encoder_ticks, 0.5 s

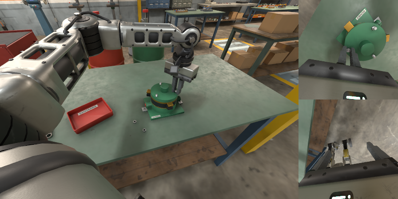R joints 118 58 -95 122 -67 98 -115, 341 -215 1067, 0 0 -100, 0 -100 0, 110. L joints 98 36 -97 87 -84 88 -137, 499 172 959, 0 0 -100, 13 99 0, 12. Torso joints 393. Base. Head 34 43. Camera 109 46 1272, 61 41 -68, 56 -83 0
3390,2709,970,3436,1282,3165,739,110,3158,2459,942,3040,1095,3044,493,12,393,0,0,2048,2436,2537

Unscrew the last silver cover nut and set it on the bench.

3387,2710,968,3439,1279,3162,740,110,3164,2458,927,3040,1101,3034,770,0,396,0,0,2048,2435,2537
